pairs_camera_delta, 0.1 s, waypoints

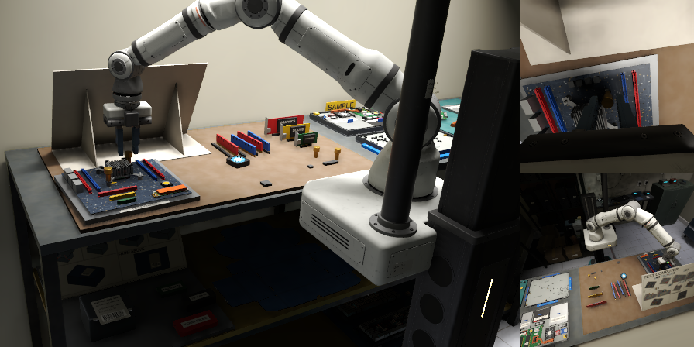R -343 -62 1359, -9 91 40, 88 -12 46, 27. Base. Camera 1430, 6 -92 -39

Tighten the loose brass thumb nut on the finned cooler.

position x=+0 y=+0 z=+0 rotation rx=+4.6 ry=-45.3 rz=-19.7 | base forward=+0 left=+0 turn_left=+0.0
